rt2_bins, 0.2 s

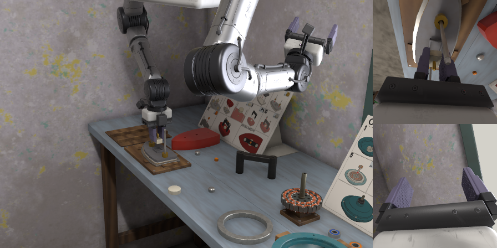R 230 -275 515, 76 17 62, 30 -95 -12, 94. L 92 232 87, 0 1 -100, 97 -23 0, 21. Base. Camera -880 -968 696, 64 69 -34, 74 -68 1

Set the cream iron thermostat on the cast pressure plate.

0 128 128 128 128 128 128 0 128 128 119 128 128 128 221 128 128 128
